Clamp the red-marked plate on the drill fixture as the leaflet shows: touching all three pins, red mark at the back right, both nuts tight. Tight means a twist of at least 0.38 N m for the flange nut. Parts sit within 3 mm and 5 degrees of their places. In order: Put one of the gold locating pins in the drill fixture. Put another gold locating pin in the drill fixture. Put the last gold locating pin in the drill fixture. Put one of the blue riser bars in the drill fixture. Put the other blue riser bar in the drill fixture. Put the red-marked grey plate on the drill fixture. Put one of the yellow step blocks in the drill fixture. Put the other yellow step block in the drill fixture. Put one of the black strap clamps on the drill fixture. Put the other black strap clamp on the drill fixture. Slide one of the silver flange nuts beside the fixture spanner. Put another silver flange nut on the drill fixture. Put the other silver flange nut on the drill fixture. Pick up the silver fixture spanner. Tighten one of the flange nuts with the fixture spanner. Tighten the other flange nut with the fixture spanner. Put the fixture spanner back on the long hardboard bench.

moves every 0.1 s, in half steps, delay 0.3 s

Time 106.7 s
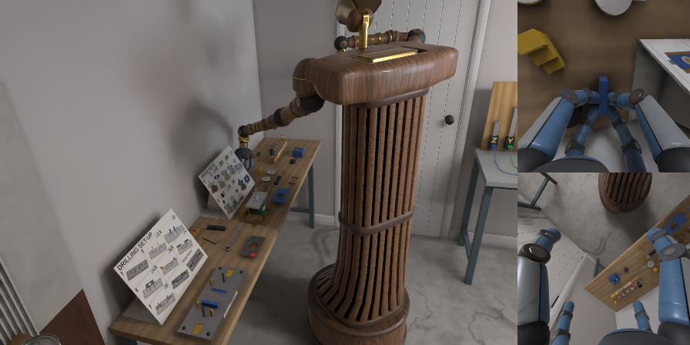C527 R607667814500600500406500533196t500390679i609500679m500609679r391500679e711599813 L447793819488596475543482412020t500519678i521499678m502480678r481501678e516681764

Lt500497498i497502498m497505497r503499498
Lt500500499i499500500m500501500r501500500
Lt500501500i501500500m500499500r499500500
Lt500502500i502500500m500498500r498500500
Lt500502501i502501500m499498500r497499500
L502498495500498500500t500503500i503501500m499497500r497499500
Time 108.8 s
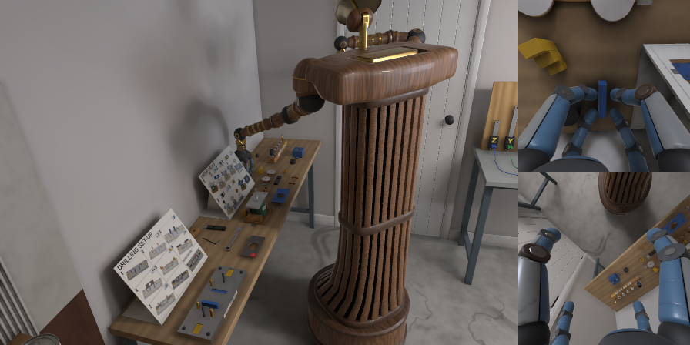C527 R607667814500600500406500533196t500390679i609500679m500609679r391500679e711599813 L448794817498600495542496409041t500530679i530500679m500470679r470501679e529679768

hold
hold
hold
L499500498
hold
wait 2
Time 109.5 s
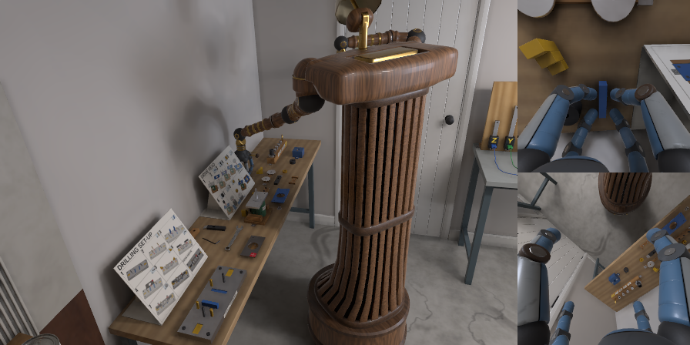C527 R607667814500600500406500533196t500390679i609500679m500609679r391500679e711599813 L448794817498600495542496409041t500530679i531500679m500470679r470501679e528679768

Lt500495500i495500500m500504500r505499500
hold
Lt500495500i494500500m500504500r505500500
Lt500495500i494500500m500505500r505500500
Lt500495500i494500500r505500500
Lt500495500i494500500m500505500r506500500
Lt500495500i498500499m500505500r506500500
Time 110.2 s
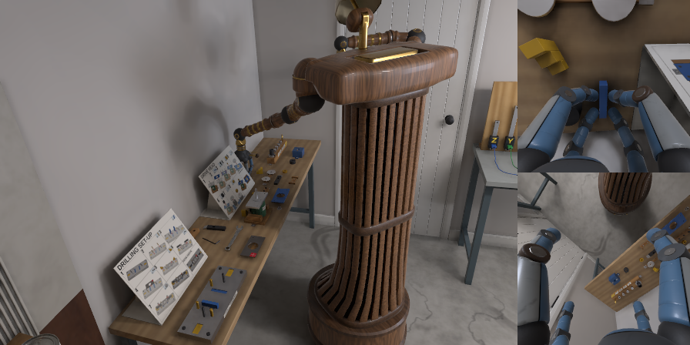C527 R607667814500600500406500533196t500390679i609500679m500609679r391500679e711599813 L448794817498600495542496409032t500525679i526500679m500473679r474500679e528679768

Lt500500499m499500500r506500500
Lt500497498i493501496m499505497r505500497
Lt500492495i485501493m499512493r511499493
Lt500488494i480501490m499518491r516499490
Lt500488494m499517491r516498490
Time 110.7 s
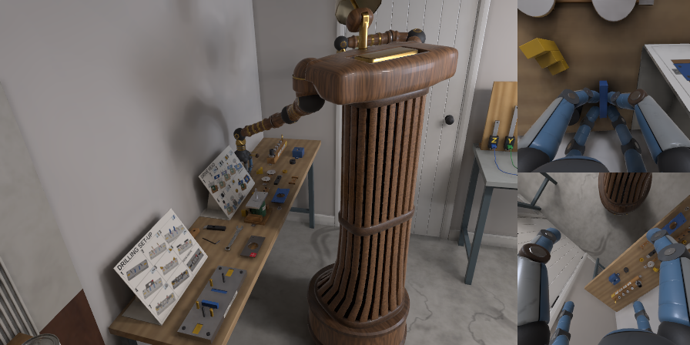C527 R607667814500600500406500533196t500390679i609500679m500609679r391500679e711599813 L448794817498600495542496409024t500521680i523499680m501477680r480500680e528679768

Li483504491m498514492
Lm497512493r515496491
Li484507492r514495492
Lm496512494
hold
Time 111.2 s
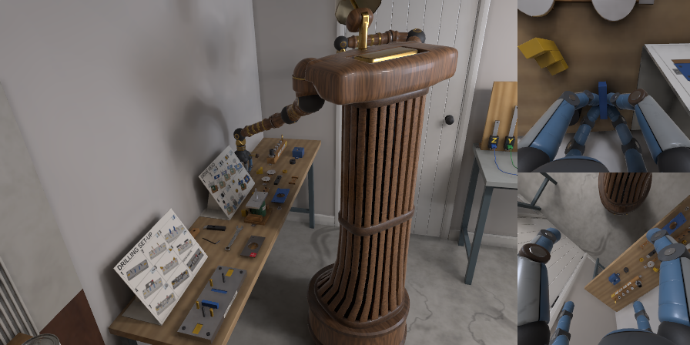C527 R607667814500600500406500533196t500390679i609500679m500609679r391500679e711599813 L448794817498600495542496409017t500518678i518496678m502482677r483502677e528679768

L499486498i484508491r514494492
L500468496
L512446501i484509491m495512493
L530428505e542464521
L556432505500496500500e566464522
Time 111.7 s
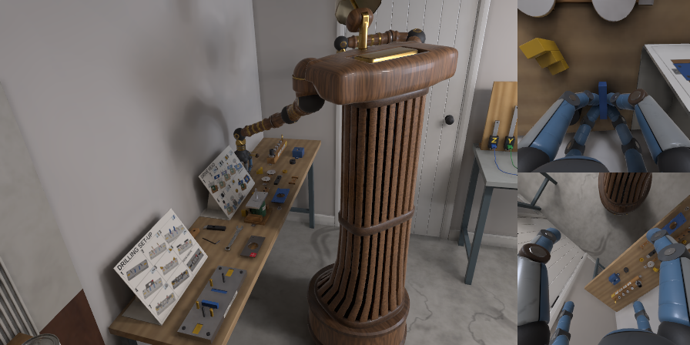C527 R607667814500600500406500533196t500390679i609500679m500609679r391500679e711599813 L448793817498600495542496409017t500518678i518497678m502481677r483502677e529679768

L583456491498488501500i484510491m494512494r514493492e588478513
L590480469498480501500e598492501
L582490444498472501500i484511491r514492492e594496494
L561496421498466501500e579498491
L532496409500464500500i484512490m493512493e554500490
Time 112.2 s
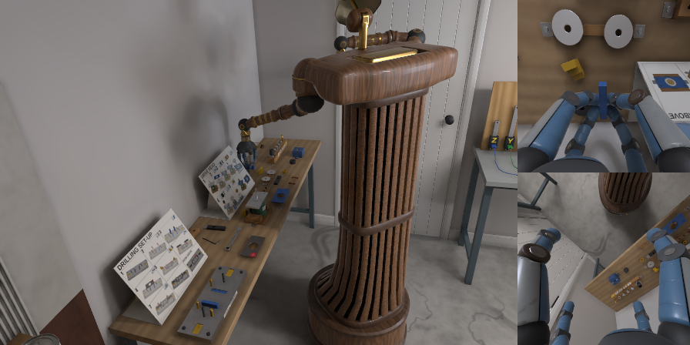C527 R607667814500600500406501533196t500390679i609500679m500609679r391500679e711599813 L460778817498600495546497411017t500518678i518497678m502482677r483502677e547671773

L502496400498464501500e527498495
L480496396498464501500e503498501
L468496395498466501500t501489494r514491492e488502502
L464494395498466501500e477504503
L463492398498466501500e471500506
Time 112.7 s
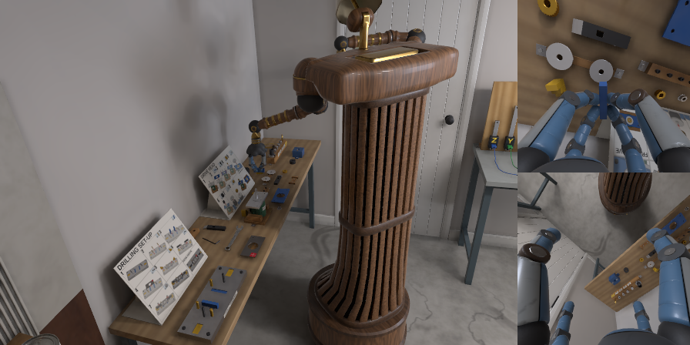C527 R607667814500600500406500533196t500390679i609500679m500609679r391500679e711599814 L473776794497600495573499432017t500518678i518498678m502482677r483502677e569669771

L465494397498466501500t501489494m492512494r514490492
L465494397500466500500
L463494398501468502500
L463494398499468503500e454506503
L463492398498466501500e446502505
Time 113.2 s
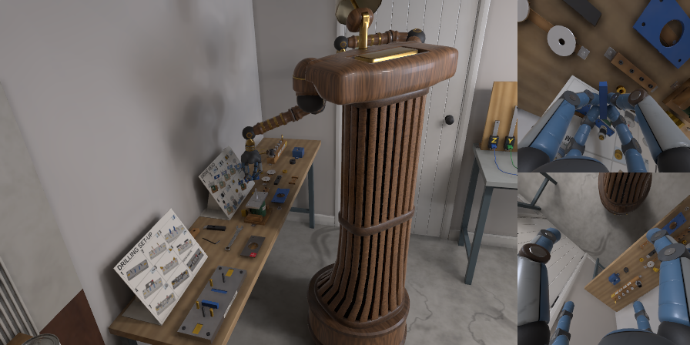C527 R607667814500600500406500533196t500390679i609500679m500609679r391500679e711599813 L464775768498600494590500456017t500518678i518498678m502482677r483502677e564669772

L463492398499466503500t501489494m491512494r514490492e443504503
L465494397499468503500
L465494399499468503500
L464494399501466502500
L463494398501466502500t501489494m490512493r514489492e421508491
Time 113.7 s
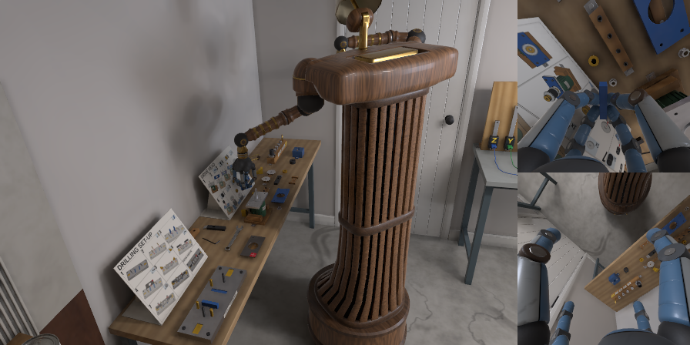C527 R607667814500600500406500533196t500390679i609500679m500609679r391500679e711599813 L454773740498600494599502488017t500518678i518497678m502481677r483502678e550671773

L463494398499468503500e418504489
L463492398499468503500
L463492398499466503500
L465494399499466503500
L465494399501468502500
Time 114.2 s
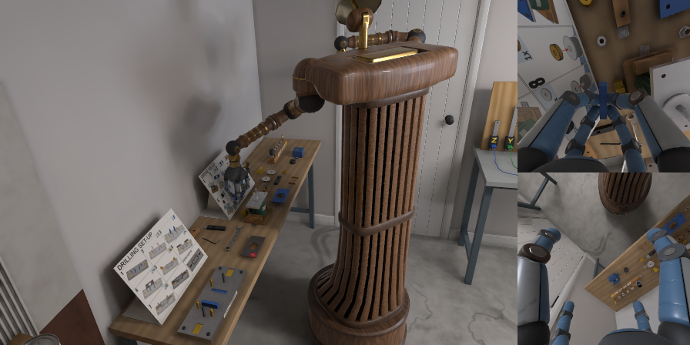C527 R607667814500600500406500533196t500390679i609500679m500609679r391500679e711599813 L444772712498600494598503520017t500518678i518497678m502481677r483502678e530673770

L464494399502468504500e409504464
L464494399500468504500e412502460
L465492399499466503500e413504455
L465492399499466503500t501489493i484512491m489512493r515489491e414504448
L465492399500468504500t501489493e417500444
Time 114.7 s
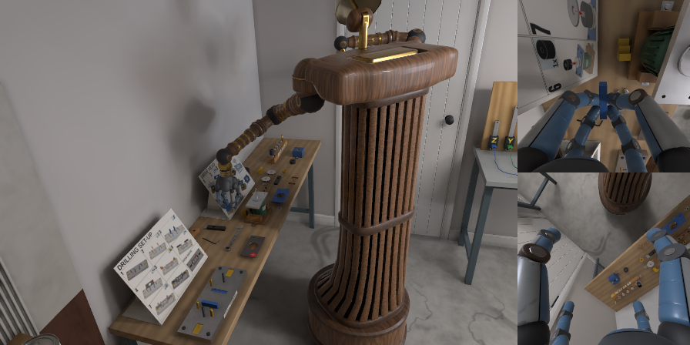C527 R607667814500600500406500533196t500390679i609500679m500609679r391500679e711599813 L434771681498600494585505553017t500518678i518497678m502481677r483502678e500676759

L465492399500468504500t501489494
L470494398499466503500t501489494
L478492397499466503500
L487492396500466504500e433496431
L495492395500466504500e437492431
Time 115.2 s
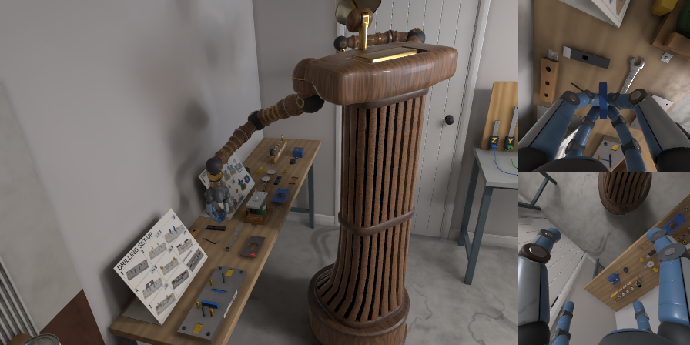C527 R607667814500600500406500533196t500390679i609500679m500609679r391500679e711599813 L424769653498600493563507577017t500518678i518497678m502481677r483502678e476677742

L506492393500468504500t501489494e445496429
L515492393500468504500t501489494e452498428
L517492394500466504500t501489494e454498425
L518492396500468504500t501489494e458498423
L518492396499468503500t501489494e460496419
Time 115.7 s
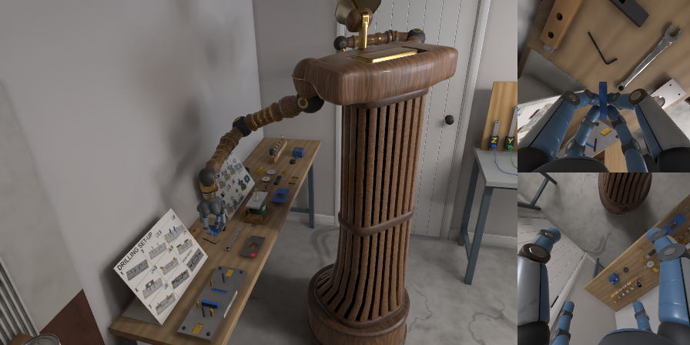C527 R607667814500600500406500533196t500390679i609500679m500609679r391500679e711599813 L421768627498600493538507592017t500518678i518497678m502481677r483502678e461676725

L518492396499466503500t501489494e464494417
L518492396499466503500t501489494e467492414
L517492394500468504500t501489494e472492411
L517492394500468504500t501489494e477492408
L520492395499468503500t501489494e482492408
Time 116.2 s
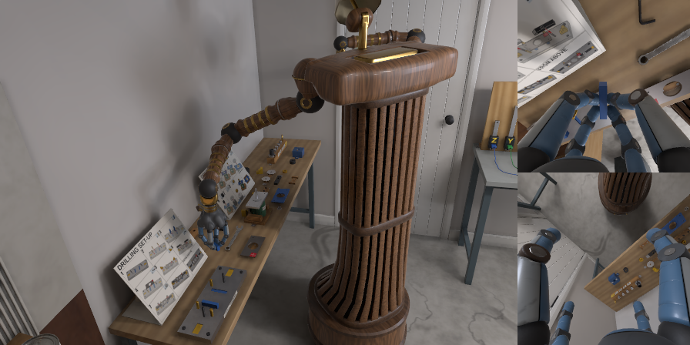C527 R607667814500600500406500533196t500390679i609500679m500609679r391500679e711599814 L427767594498600493503507600017t500518678i518497678m502481677r483502678e447674696

L518496396499468503500t501489494e485490406
L516502397498468505500t501489494
L516526413498472505500t501489494
L513560439499480503500t501489494
L508578464498488501500t501489494e519534454
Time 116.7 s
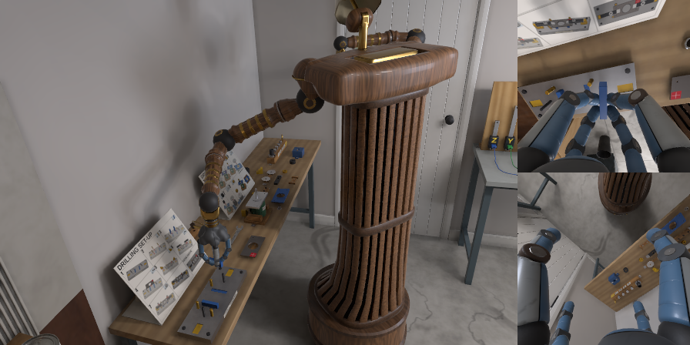C527 R607667814500600500406500533196t500390679i609500679m500609679r391500679e711599814 L431766565497600493471506596017t500518678i518497678m502481677r483502678e442672667

L504576487t502489494e517530476
L501554502t502489494e512526494
L503524505t502489494
Lt502489494
Lt502488494
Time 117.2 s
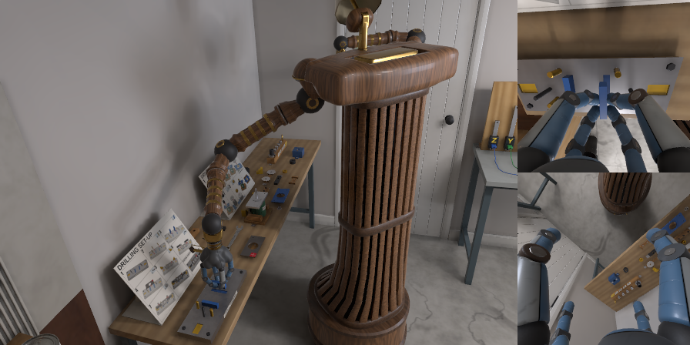C527 R607667814500600500406500533196t500390679i609500679m500609679r391500679e711599814 L433782553497600493458505591017t500518678i518497678m502481677r483502678e446678655

L504498498501500502500t502488494
Lt502489494
Lt502489493
Lt502489493
Lt502489493
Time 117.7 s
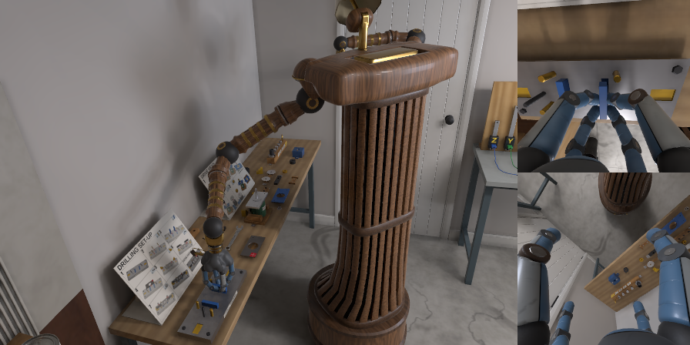C527 R607667814501600500406501533196t500390679i609500679m500609679r391500679e711599814 L433785553497600492458506591017t500518678i518497678m502481677r483502678e447680655

L504496503t502489494
Lt502489494
Lt502489494
Lt502489494
Lt502488494
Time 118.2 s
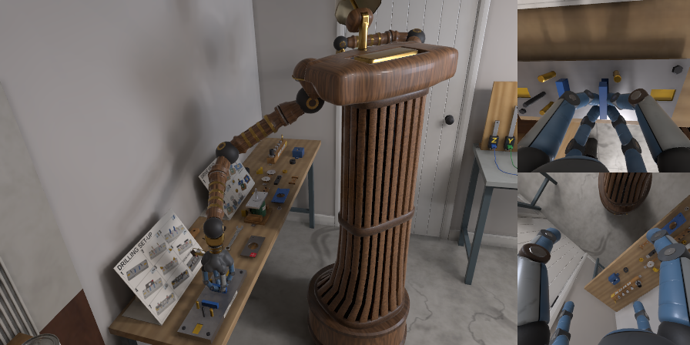C527 R607667814501600500406501533196t500390679i609500679m500609679r391500679e711599814 L433785554496600492458505591017t500518678i518497678m502481677r483502678e447680656

L502498499t502488494
L499502503497498504500t502488494
L497506504492496506500t502489493
L499508503t502489493
L504508503t502489493
L506504499501500502500t502489494
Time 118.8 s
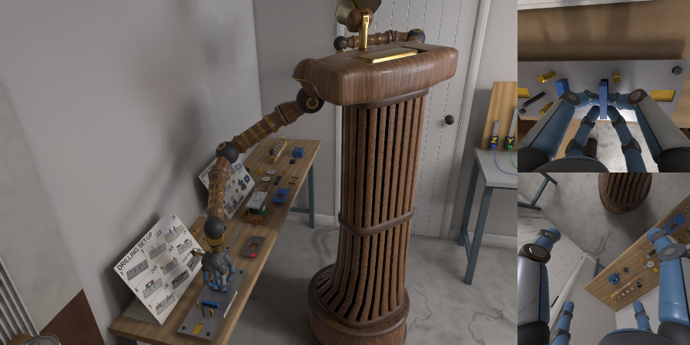C527 R607667814501600500406501533196t500390679i609500679m500609679r391500679e711599814 L433786554495599491457506590017t500518678i518497678m502481677r483502678e447681658

L507500501t502489494
L507500501t502489494
L507500501502500499500t502488494
L504498500506500495500t502488494
L504500498509500491500t502488493
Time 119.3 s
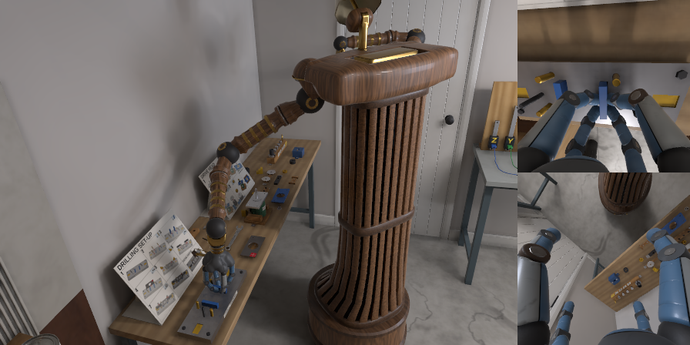C527 R607667814501600500406501533196t500390679i609500679m500609679r391500679e711599814 L433788554493599489457507590017t500518678i518497678m502481677r483502678e448682659

L503502496512500492500t502488493m489513492
L503502496512500492500t502488493
L503500496508500494500t502489493
L503500496t502489493
Lt502489493
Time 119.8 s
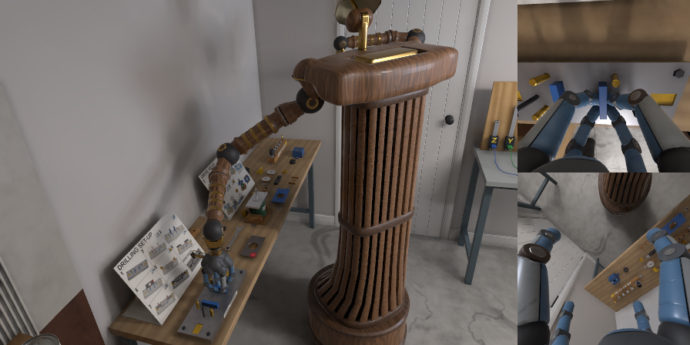C527 R606667814501600500406501533196t500390679i609500679m500609679r391500679e711599814 L433789554498600495457504590017t500518678i518497678m502481677r483501678e448681654

L502500499t502489494
Lt502489494
Lt502489494
Lt502491496i488504494m492510495r511492494
Lt500497498i496503498m497503498r504497498
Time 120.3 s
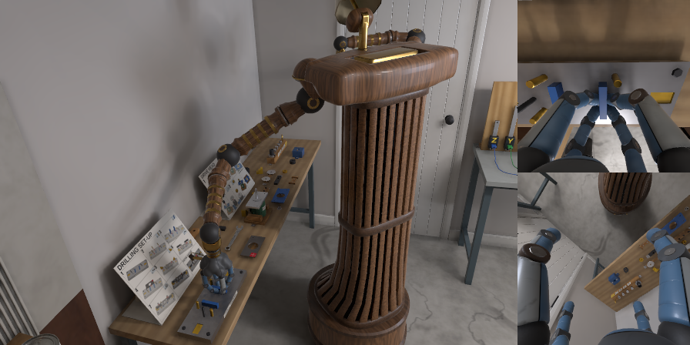C527 R607667814501600500406501533196t500390679i609500679m500609679r391500679e711599814 L433789554501600499457502590017t500518677i518497678m502481677r483501678e448681650

Lt500501500i501500500m500499500r499500500
L504502498501498497500t500502500i501501500m500499500
Lt500502500i502501500m499498500r498499500
Lt500502500i502501500m499498500r497499500
Lt500505500i507502500m498494500r492499500
Lt500507501i509503501m498493501r491498501
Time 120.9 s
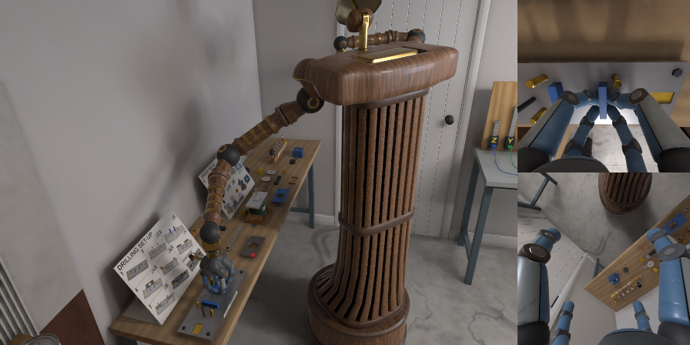C527 R607667814501600500406501533196t500390679i609500679m500609679r391500679e711599814 L433789554502600499457502590020t500519678i520496679m503480678r482502678e449681650

Lt500508501i509504501m498495501r493498501
Lt500507502i508504502m499498501r497499501
Lt500506501i506503501
L500496500t500501500i500501500m500502499r502500499
L500478500t500495498i492499497m500507496r508500496
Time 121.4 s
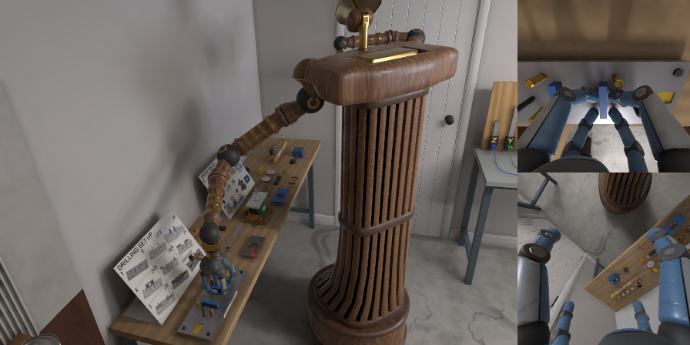C527 R607667814501600500406501533196t500390679i609500679m500609679r391500679e711599814 L433789554502600499456502590035t500527678i527499678m500473678r473500679e449681649

L502458499t500489496i485499494m500513494r514500494e486476512
L502448499t500488495i483499492m500515493r515500492e483470511
L502450499t500504502i504500502m500495503r495500503
L504470500500500500500t500507504i510500505m500489505r488500505
Li512500506m500488506r487500506
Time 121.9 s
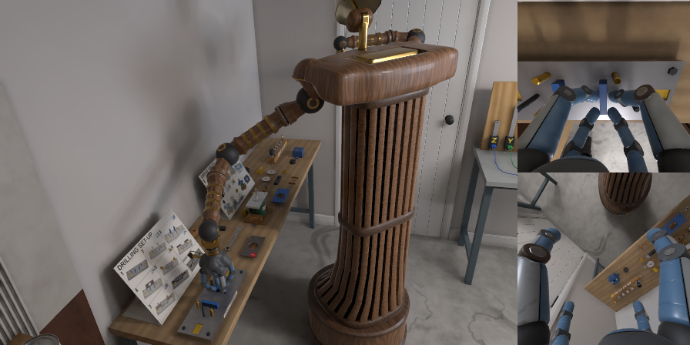C527 R606667814501600500406501533196t500390679i609500679m500609679r391500679e711599814 L433785554502600499456502590026t500524676i522500676m500479675r479500676e447679651

L502498499
hold
Lt500501500i502500501m500499500
Lt500512504i517500506m500488504r483500506
Lt500532507i556500508m500462508r444500508
